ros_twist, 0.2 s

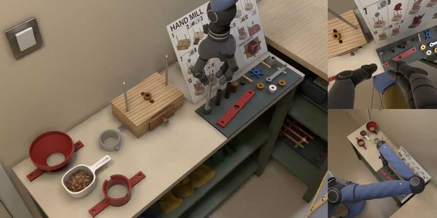R 579 -289 195, 0 -3 -100, -64 -77 3, 26, tips 0 -25 177, 15 24 178, -15 24 178. Base. Camera 243 515 1095, 34 -53 -78, -84 -55 0

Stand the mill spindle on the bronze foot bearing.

twist: {linear: {x: 0.004, y: -0.002, z: 0.003}, angular: {x: 0.00, y: 0.00, z: 0.00}}
gripper: {position: 0.027}
thumb: {thumb_x: 0.000, thumb_y: 0.000, thumb_z: 0.000}
index: {index_x: 0.000, index_y: 0.000, index_z: 0.000}
middle: {middle_x: 0.000, middle_y: 0.000, middle_z: 0.000}
cmd_vel: {linear: {x: 0.000, y: 0.000}, angular: {z: 0.00}}
